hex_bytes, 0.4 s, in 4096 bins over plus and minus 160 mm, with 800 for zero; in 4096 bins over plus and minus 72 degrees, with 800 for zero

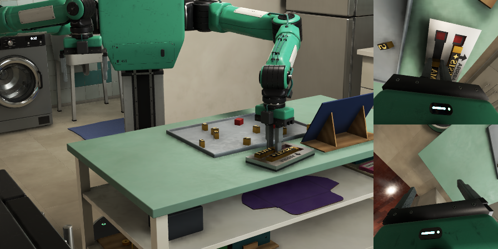R -319 351 1695, 0 100 0, 99 0 12, 110. L 250 555 1601, 1 100 -2, 70 -2 -71, 20. Base. Camera 1450, -1 29 96, 100 2 0

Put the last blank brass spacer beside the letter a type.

8008008008008008000007BD80781E826803801FFE800800800
